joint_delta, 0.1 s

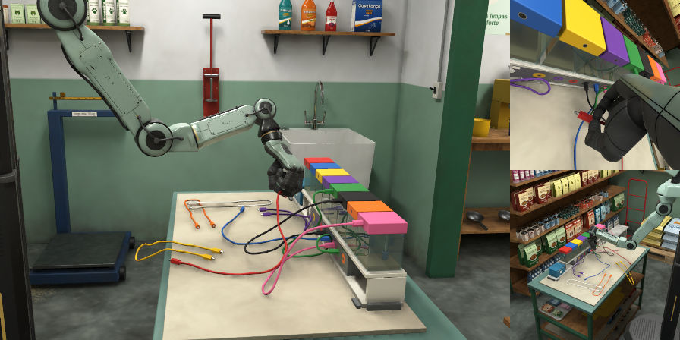R joints 2 27 80 -31 -96 42, 659 -115 152, -27 -3 -96, 56 -82 -13, 0, tips 24 46 129, 25 64 131, 8 54 75, -14 52 67. Torso joints 821. Base. Camera 31 -1440 595, 37 90 -24, 93 -37 2

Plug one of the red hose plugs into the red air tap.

R475503439424573685500t503527481i506475481m500500500r500500500 B500500500
